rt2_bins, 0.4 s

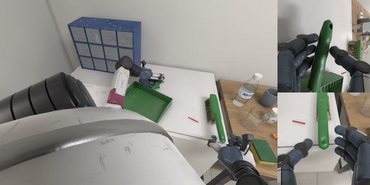R 528 132 849, 61 62 -50, 71 -70 0, 41, tips 0 -30 145, 23 28 146, 0 28 146, -23 28 146. L 533 547 838, 76 -30 -57, 33 -57 75, 23, tips 0 20 144, 23 -18 146, 0 -21 147, -23 -13 146. Camera 120 71 1347, 36 63 -69, 86 -50 0

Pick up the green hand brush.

0 128 128 128 128 128 128 199 128 132 128 128 124 128 128 124 128 128 124 128 112 151 129 128 127 182 240 128 128 128 128 128 128 128 129 127 128 129 128
